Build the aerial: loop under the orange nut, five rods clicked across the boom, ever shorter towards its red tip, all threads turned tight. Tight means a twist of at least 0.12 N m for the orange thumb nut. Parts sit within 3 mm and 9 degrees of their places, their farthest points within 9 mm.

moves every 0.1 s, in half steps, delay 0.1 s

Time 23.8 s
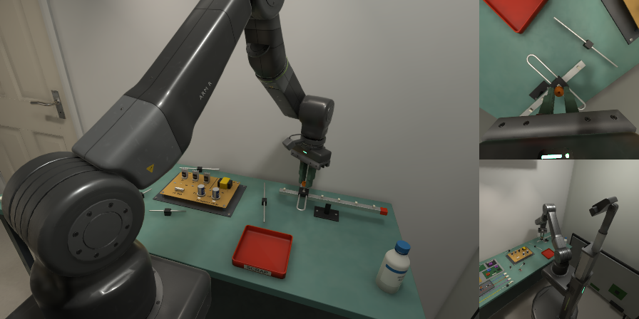C528 R553615425500600500444500583018e503489385

hold
R498498498
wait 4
R496498498
R494498500
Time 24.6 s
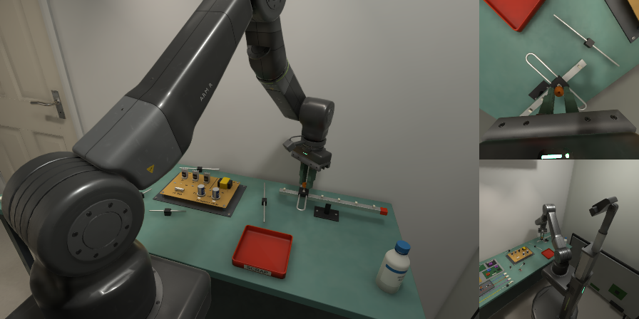C528 R554616425500600500444500583018e504490385

R496498500
hold
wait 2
R498500498
R498502498
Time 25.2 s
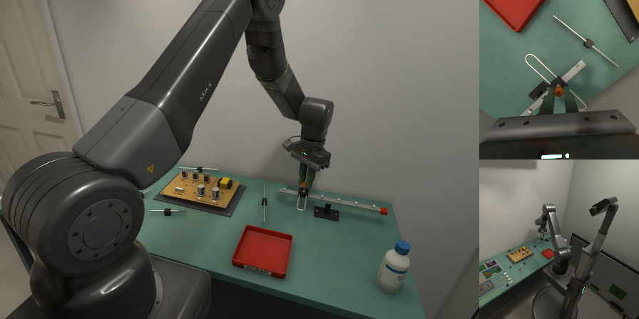C528 R553616425500600500444500583018e504490385

R498506498
R498506498
R498506500
R498508500
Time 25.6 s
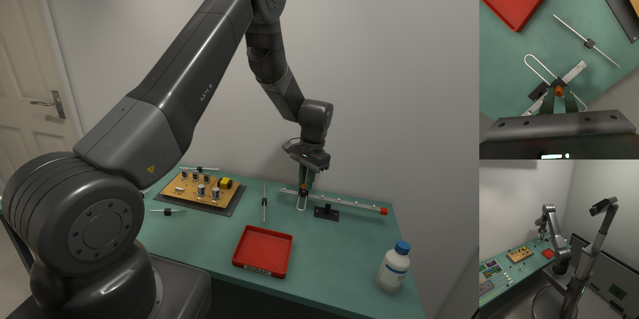C528 R553617425500600500444500583018e504491386

R498508498
R498504498
hold
hold
R496500498500512502500
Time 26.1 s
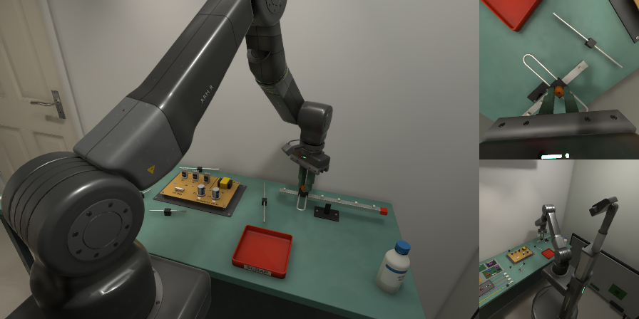C528 R553619425500600500444500583018e504492386

R496500498500532502500
R496500496500562500500
R496500498500590500500
R496500498500602500500
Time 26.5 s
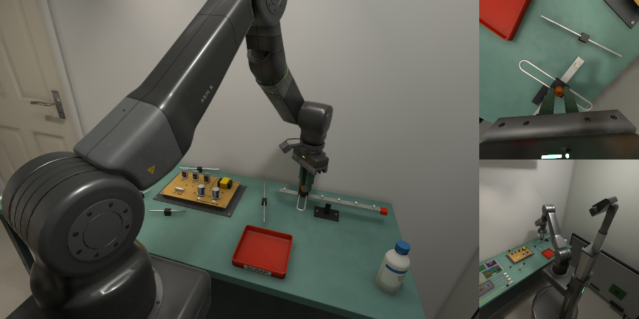C528 R553619425500600499467501594018e504491386

R496500498500604500500
R496500498502604500500
R496500498502604500500
R496500498500606500500
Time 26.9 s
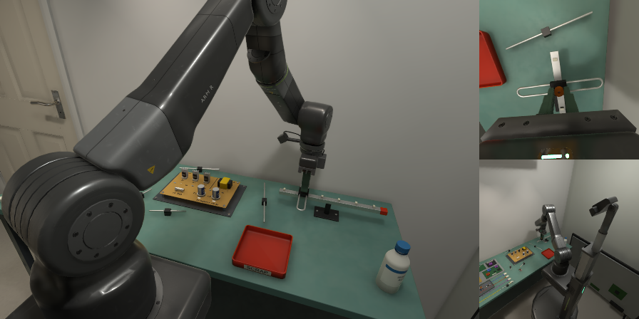C528 R553619425500600500542500591018e504491386

R496500498500606502500
R496500500500604502500
R496500500500604500500
R496500500500604500500
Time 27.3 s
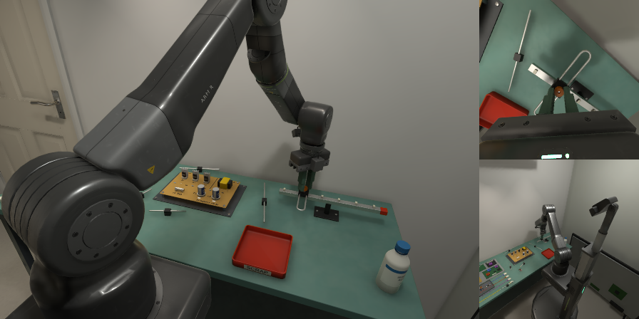C528 R553619425500600500594500533018e504491386

R496500500500606500500
R496500500500606500500
R498500500500604500500
R498500500500604500500
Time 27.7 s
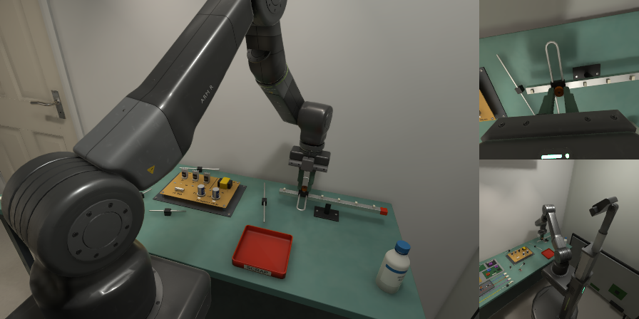C528 R553619425500600499590500456018e504491386

R498500500500604500500
R498500500500604500500
R498500500500604500500
R498500498500606500500
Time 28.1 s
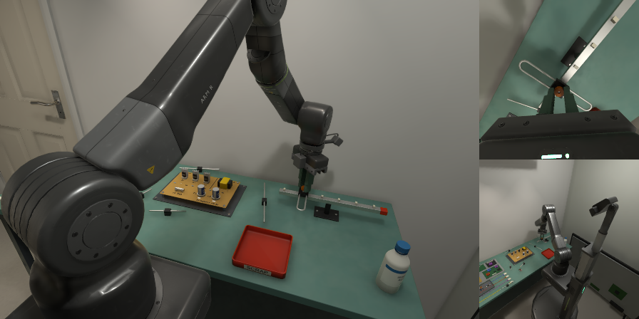C528 R553619425499600500532500405018e504492386

R498500498500606498500
R498500498500604498500
R498500498500602500500
R498500498500604500500
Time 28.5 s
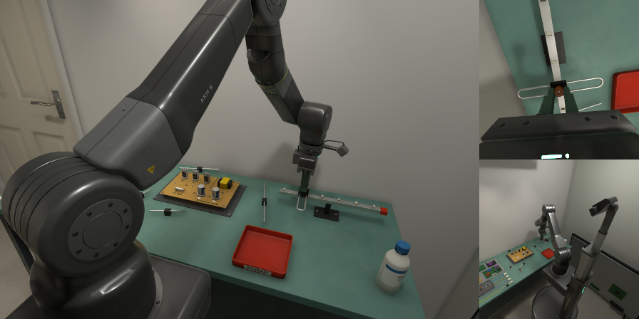C528 R553619425500600500455500411018e504491386

R498500498500604500500
R498500498500604500500
R498500496500604500500
R498500496500604500500
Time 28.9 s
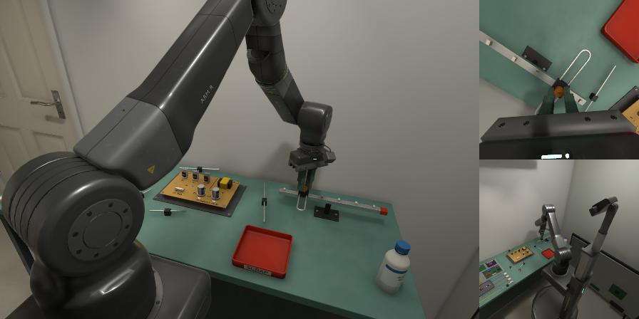C528 R553619425500600500405500469018e504491386

R498500496500596500500
R496500496500560500500
hold
hold
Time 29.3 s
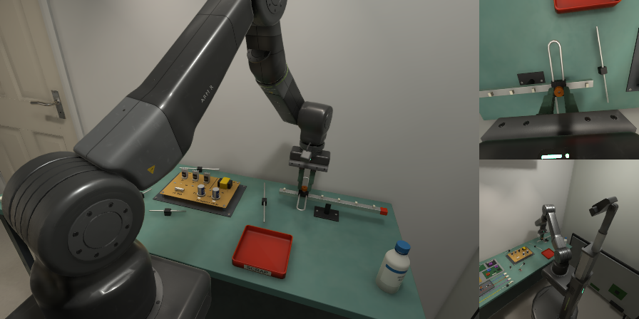C528 R553619425500600500406500533018e504491386

hold
R496500496498500500512
hold
hold
hold
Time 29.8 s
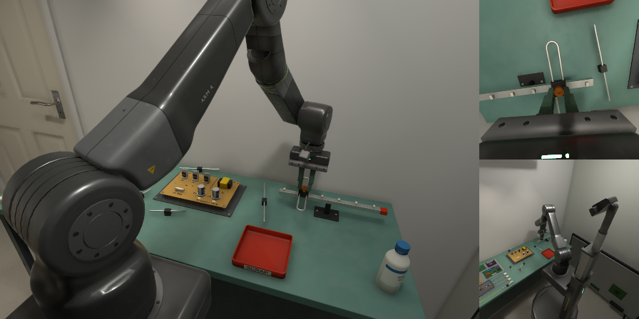C528 R553619425500600500406500535018e504491386

hold
hold
R500498500500474500500
R500498500502432500500
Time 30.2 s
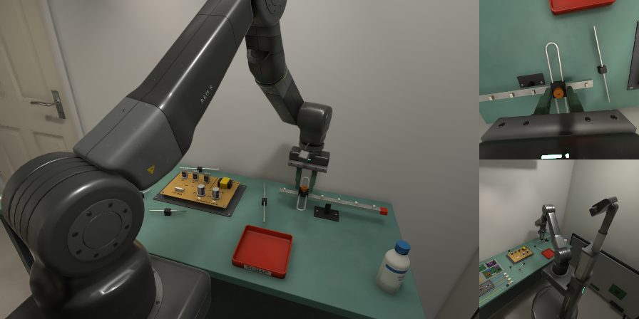C528 R553619425500600499406500535030e504492386

R498498500502402500500
R498498498500394500500
R498498498500394500500
R498498498500392500500
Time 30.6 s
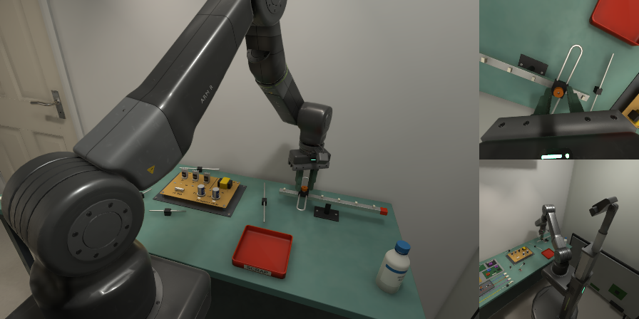C528 R553619425500600500404500471030e504492386

R498498498500392500500
R498498500500392500500
R500498500500392500500
R500498498500392500500
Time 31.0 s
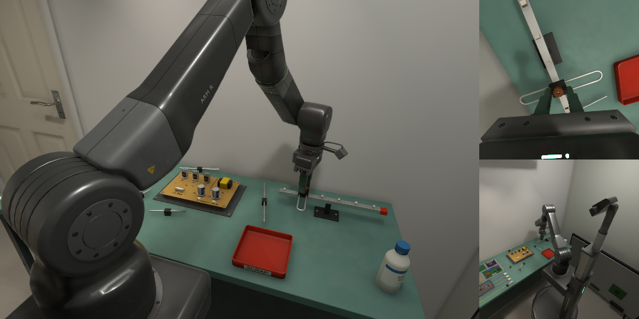C528 R553619425500600500456500410030e504492386

R498498498500394500500
R498498500500394500500
R498498500500392500500
R498500498500392500500
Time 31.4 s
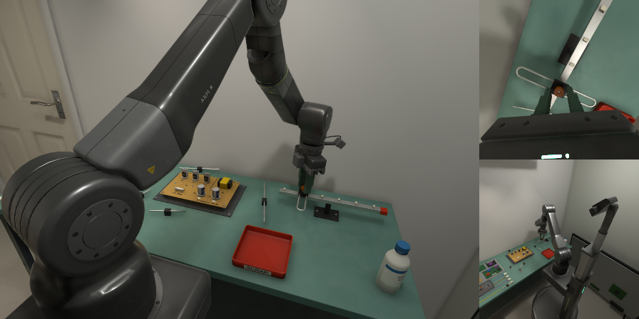C528 R553619425500600500535500406030e504492386

R498498498500392500500
R498498498500392500500
R498498500500394500500
R498498500500394500500
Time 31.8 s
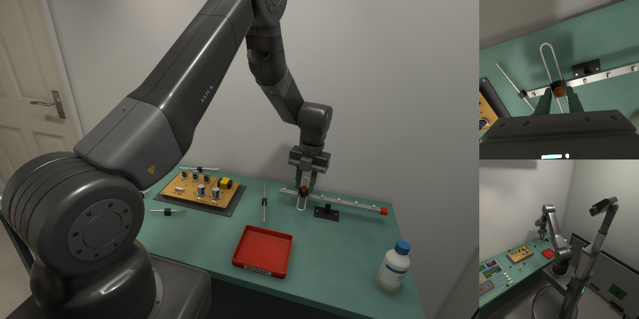C528 R553619425500600500593500462030e504492386

R498498498500392500500
R498498498502392500500
R500498498502392500500
R500498498500392500500
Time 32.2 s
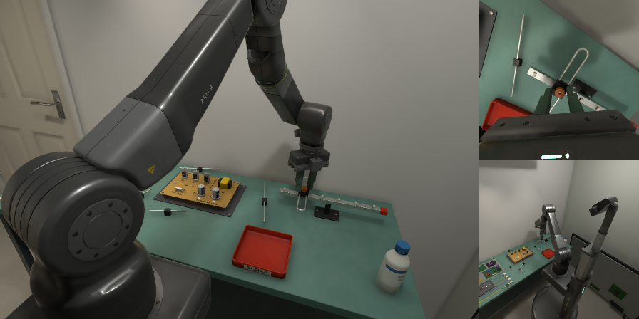C528 R553619425500600500591500542030e504492386

R498498500500394500500
R498498500500394500500
R498498498500392500500
R498498498500392500500
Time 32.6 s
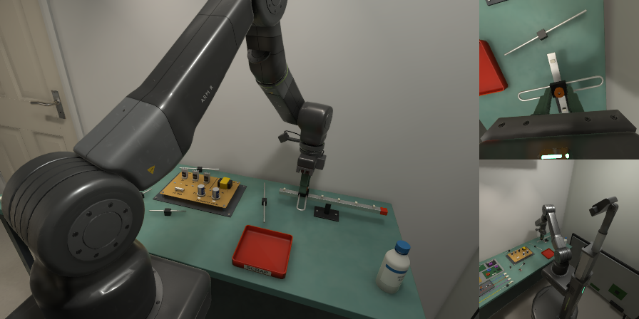C528 R553619425499600500532501595030e504492386

R498498498502392500500
R498500498502392500500
R500498498500418500500
R498498500500462500500
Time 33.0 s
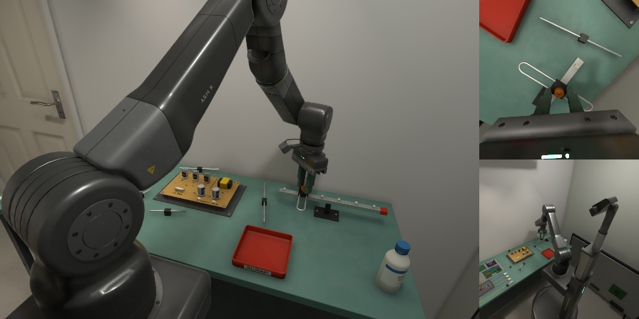C528 R553619425499600500452500588030e505492386

R498498500
hold
R500498498500500498484
hold
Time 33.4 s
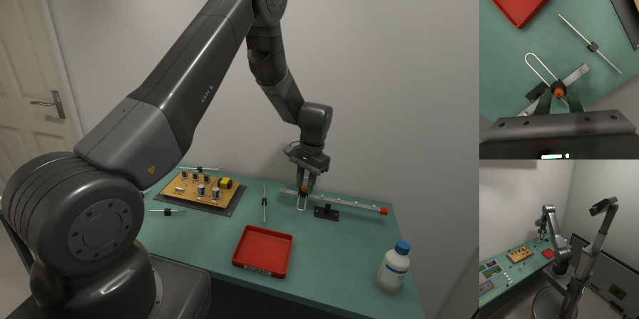C528 R553619425499600500438500578030e505492386

hold
R498498500
hold
hold
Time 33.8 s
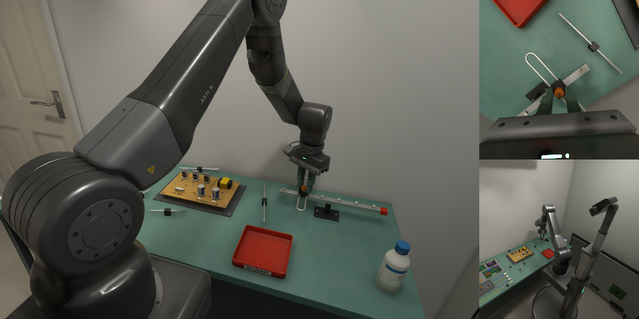C528 R553619425500600500438500578019e504492386

R498498498500524500500
R498498498500568500492
R498498498500598500500
R498498498500606500500
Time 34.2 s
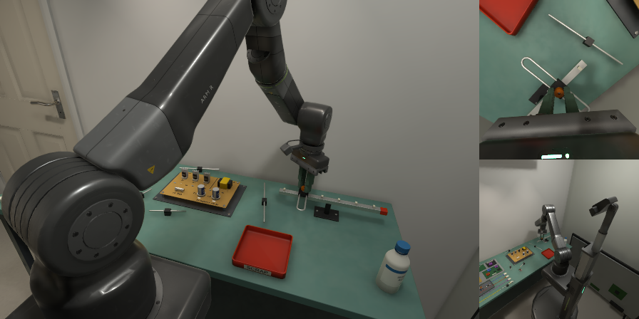C528 R553619425500600500458500591019e504492386

R498498498500608500500
R498498498500608500500
R498498498500606500500
R498498498500606500500
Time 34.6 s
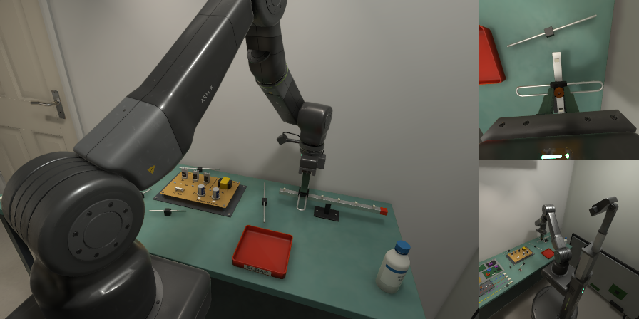C528 R553619425500600500537500593019e504492386

R498498498500608500500
R498498498500608500500
R498498498500608500500
R498498498500608500500
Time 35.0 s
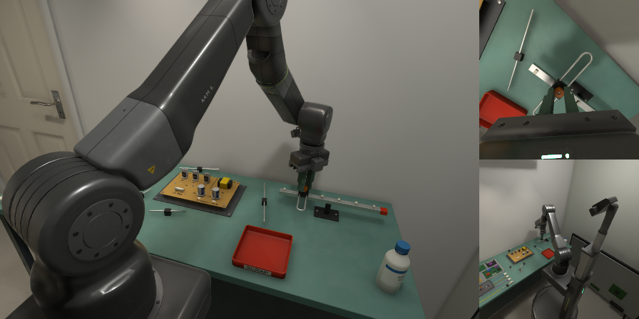C528 R553619425500600500593500536019e505492386

R498498496500608500500
R496498496500608500500
R496498496500606500500
R496498496500606500500
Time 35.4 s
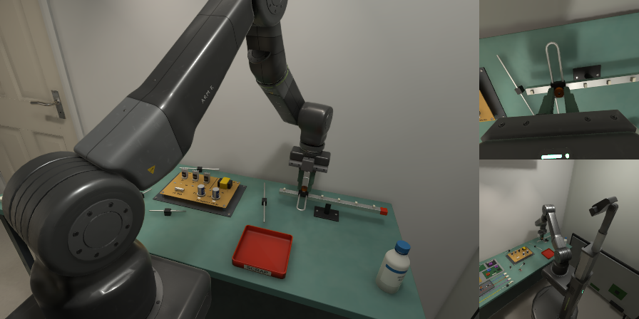C528 R553619425500600500590500456019e505492386

R496498496498608500500
R496498498498608500500
R496498498498608500500
R496498498498608500500
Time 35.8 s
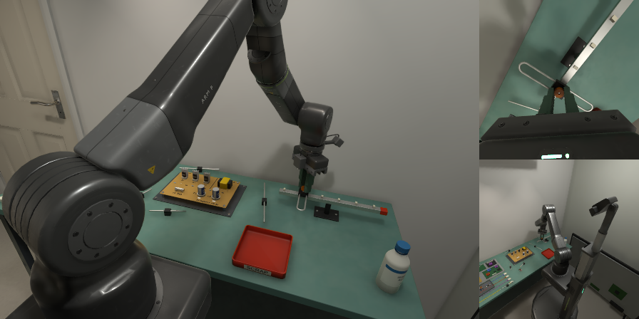C528 R553619425500600500530500404019e505492386

R496498498498606500500
R496498498498606500500
R496498498500608500500
R496498498500608502500
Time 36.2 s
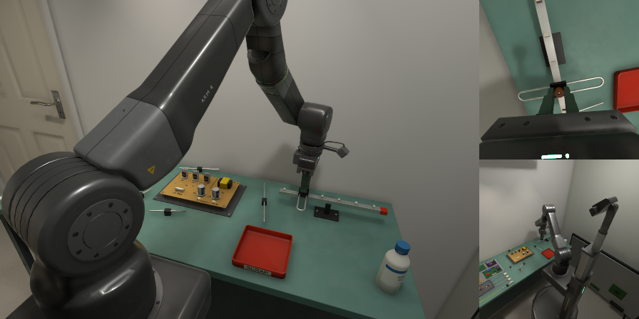C528 R553619425500600500451500413019e504492386

R496498498500608502500
R496498498500608502500
R496498500500608502500
R496498500500606502500
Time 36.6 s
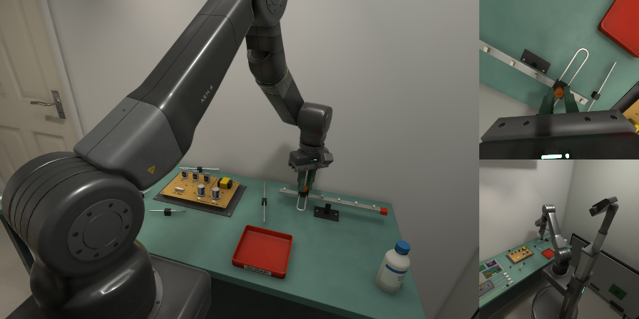C528 R553619425500600500403500477019e504492386

R496498500500582502500
R496498500500540502500
hold
hold
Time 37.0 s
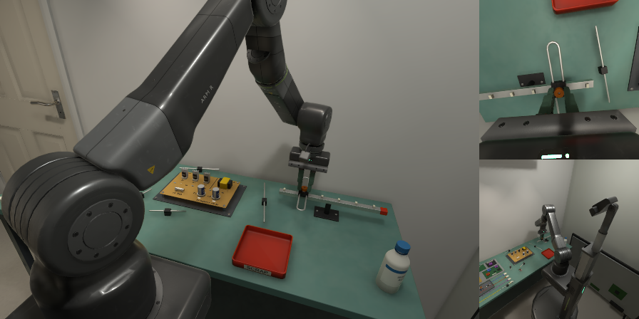C528 R553619425500600500406501534019e504492386

R498498500500500502512
hold
hold
hold
R498498498500492500500
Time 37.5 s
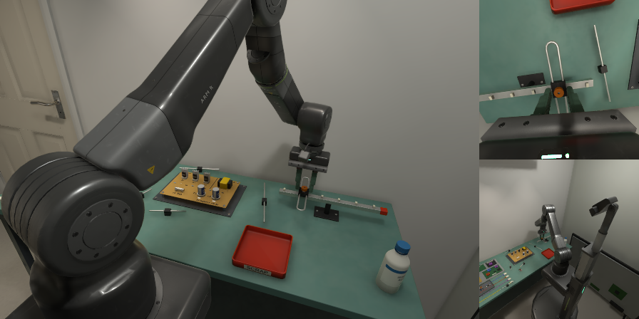C528 R553619425500600500406500535031e504492386

R498498498500454500500
R498498498500414500500
R498498498500396500500
R498498498500392500500
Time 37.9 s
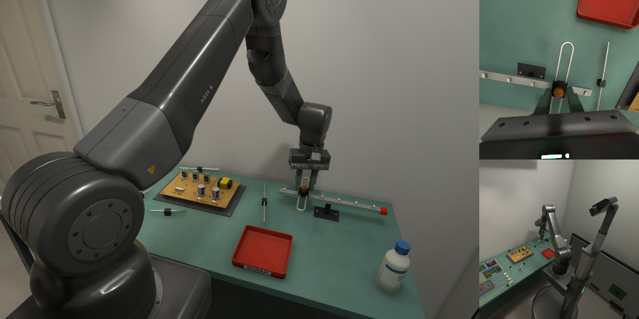C528 R553619425500600499400500492031e504492386

R498498500500392502500
R498498500500392502500
R498498498502392500500
R498498498502392500500
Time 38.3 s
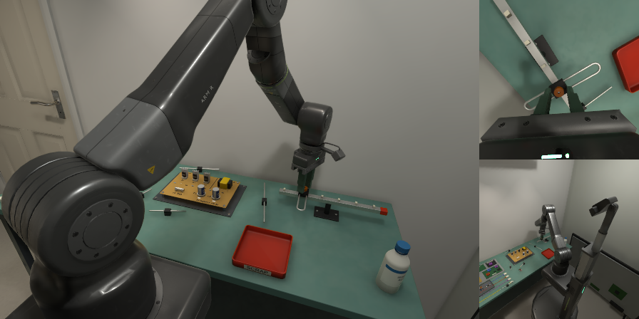C528 R553619425500600500439499421031e504492386

R500498498500394500500
R500500498500394500500
R498498498500392500500
R498498500500392500500
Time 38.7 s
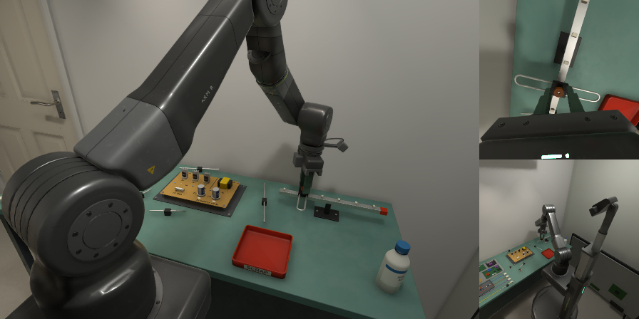C528 R553620425499600500515500401031e505492386

R498498500500392500500
R498498498500392500500
R498498498500392500500
R498498500500394500500
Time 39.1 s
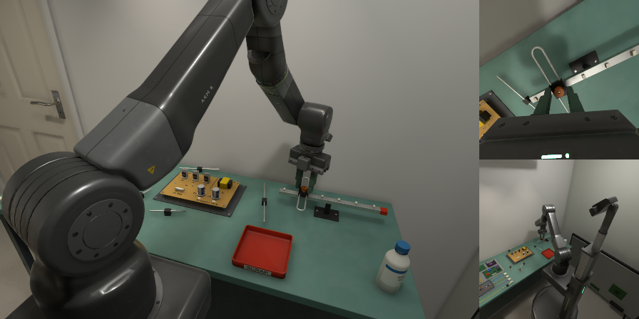C528 R553619425499600500583500444031e505492386

R498498500502394500500
R498498498502392500500
R498498498500392498500
R500498498500392498500
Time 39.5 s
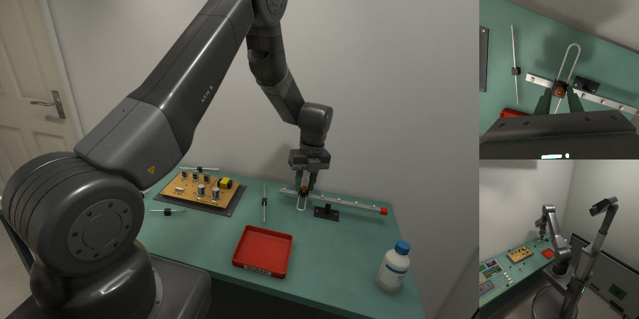C528 R553619425499600500597501522031e505492386

R498498500500392500500
R498498498500394500500
R498498498500394500500
R498498498500392500500
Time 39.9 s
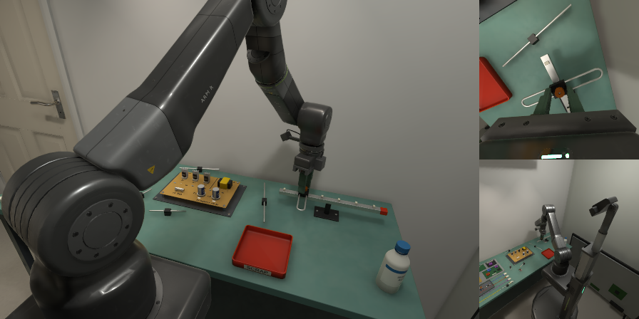C528 R553619425500600500550500586031e504492386

R500498500500392500500
R498498500500392500500
R498498498500392500500
R498498498502400500500
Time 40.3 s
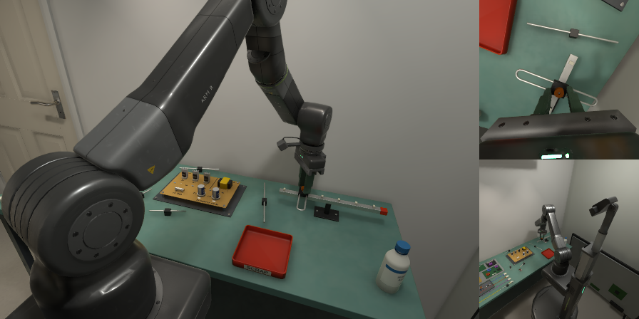C528 R553619425500600499471501596031e504492386

R500498500502438500500
hold
R498500498
R498498498500500500483
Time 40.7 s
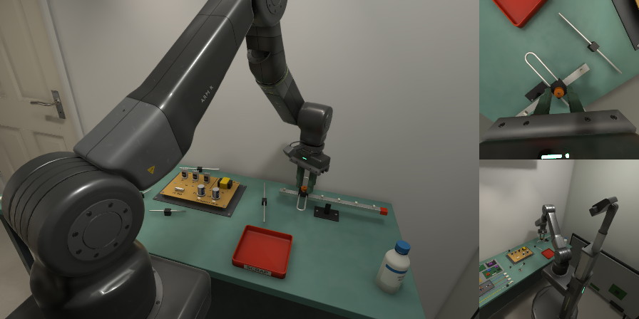C528 R553620425500600500437500578031e504492386

R498498498
hold
hold
hold
hold
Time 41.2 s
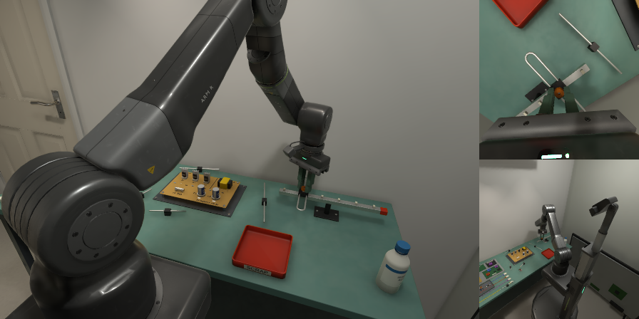C528 R553619425500600500437500578018e505492386

R498498500500508500493
R498498500500546500504
R498498500500586500500
R498498498500604500500
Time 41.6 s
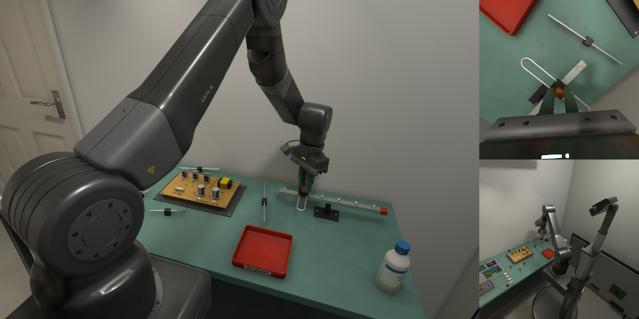C528 R553619425500600500458500591018e504492386

R498498498500606500500
R498498498500608500500
R498498498500608500500
R498498498500608500500
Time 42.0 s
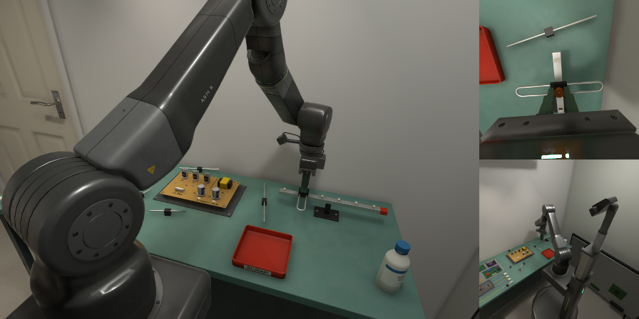C528 R553620425500600500537500593018e504492386

R498498498500608500500
R498498498500606500500
R498498496500606500500
R498498496500608500500
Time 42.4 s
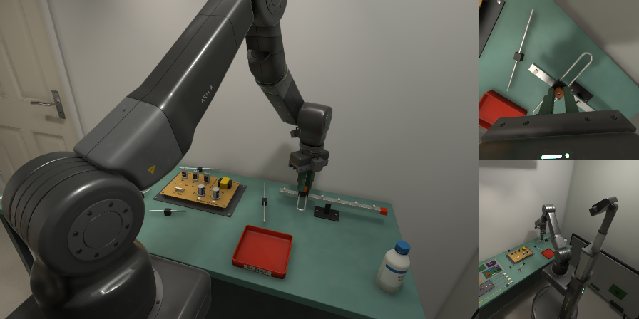C528 R553620425500600500593500537018e504492386

R498498496500608500500
R496498496500608500500
R496498496500608502500
R496498496500608502500
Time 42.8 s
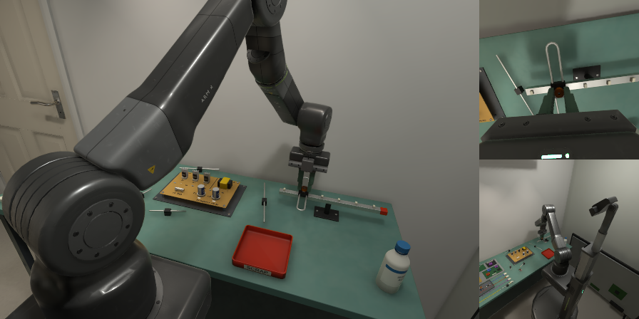C528 R553620425501600500590500456018e504492386

R496498496500608502500
R496498496500608502500
R496498498500606502500
R496498498500606502500
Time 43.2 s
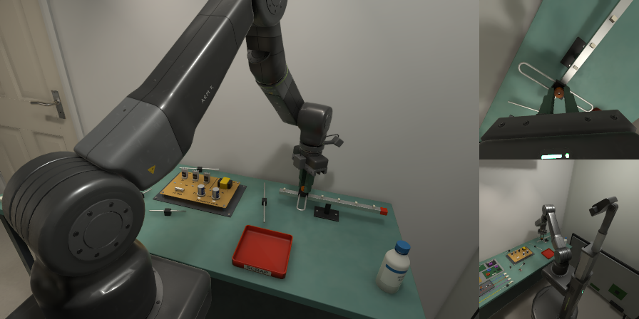C528 R553620425500600500529500404018e504492386

R496498498500608500500
R496498498500608500500
R496498498500608500500
R496498498500608500500
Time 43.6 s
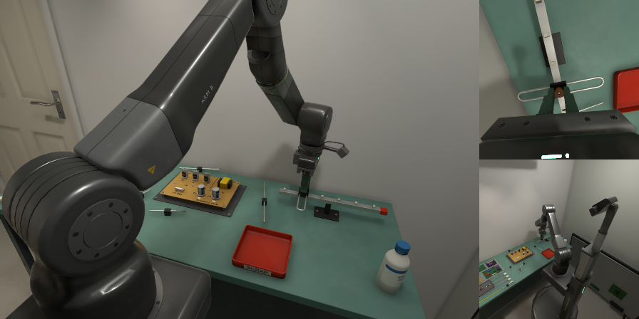C528 R553620425500600500450500413018e505492386

R496498498500608500500
R496498498500606500500
R496498500500606500500
R496498500500608500500
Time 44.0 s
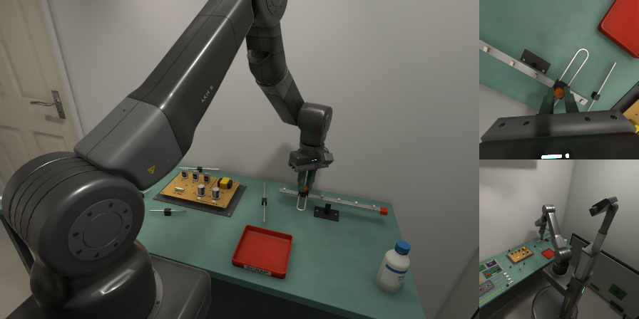C528 R553620425500600500403500477018e504492386

R496498500500600500500
R496498500500562500500
R498498500500522500500
hold
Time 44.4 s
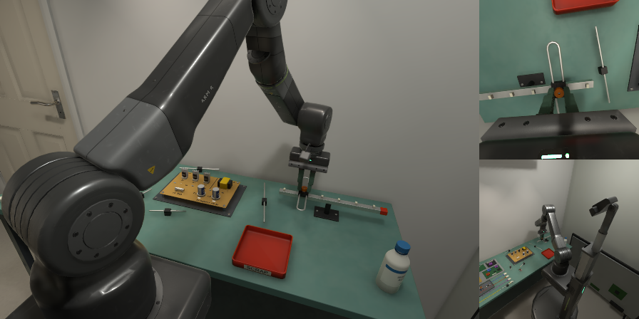C528 R553620425500600499406500534018e504492386

hold
R498498500502500500512
hold
hold
hold
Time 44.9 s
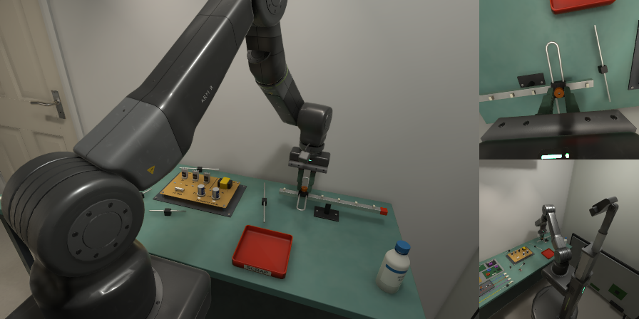C528 R553620425500600500406500535030e504492386

R498498498
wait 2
R498498498500458500500
R498498498500416500500
R498498500500402500500
